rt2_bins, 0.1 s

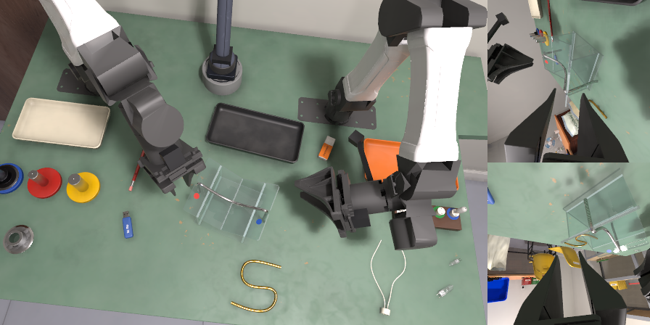R 341 -38 991, 49 42 -77, -68 73 -4, 28. L 312 198 973, 13 -88 -45, 26 47 -84, 36. Camera 542 66 1619, -39 2 -92, -10 99 6

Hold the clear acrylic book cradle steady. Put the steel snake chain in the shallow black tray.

0 128 148 127 120 132 142 159 128 125 128 128 132 126 133
